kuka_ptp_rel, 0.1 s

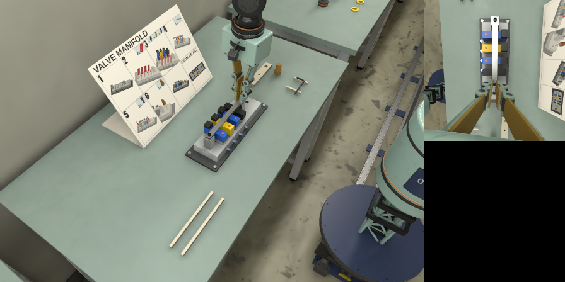R joints 70 32 115 0 33 117, 261 -640 995, 0 0 -100, -13 -99 0, 8. Torso joints 151. Camera 969 -280 1733, -52 -35 -78, -56 83 0

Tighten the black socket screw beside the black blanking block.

PTP_REL {A1 -0.07, A2 -0.14, A3 0.42, A4 -0.24, A5 -0.65, A6 9.34}
GRIP(0.0)
